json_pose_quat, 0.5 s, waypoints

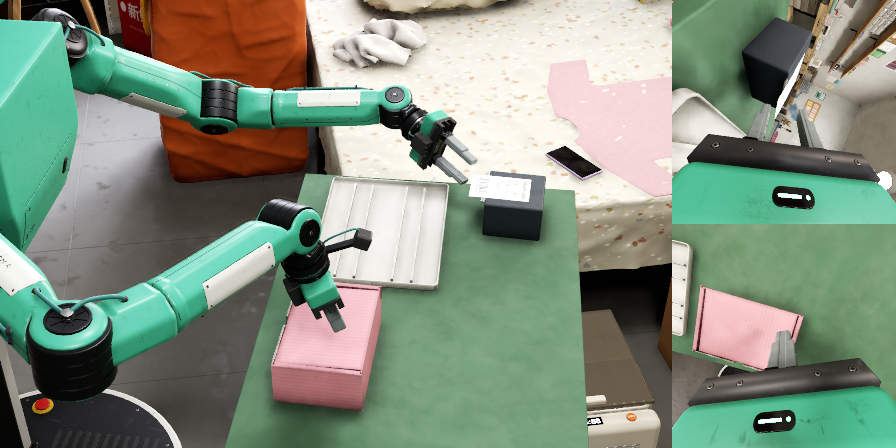R 653 -185 164, 29 13 -95, 40 -92 0, 0. L 832 371 92, 72 -64 -25, 31 -3 95, 40. Base. Camera 843 -1443 1290, -12 80 -59, 99 13 -2
{"right": {"position": [0.653, -0.185, 0.164], "rotation": [0.033, -0.966, -0.201, -0.159], "gripper": 0.000}, "left": {"position": [0.832, 0.371, 0.092], "rotation": [0.578, 0.690, 0.389, 0.197], "gripper": 0.040}, "base": [0.000, 0.000, 0.000]}

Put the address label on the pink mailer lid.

{"right": {"rotation": [0.032, -0.965, -0.204, -0.159]}, "left": {"position": [0.848, 0.356, 0.087], "rotation": [0.590, 0.681, 0.375, 0.217]}}
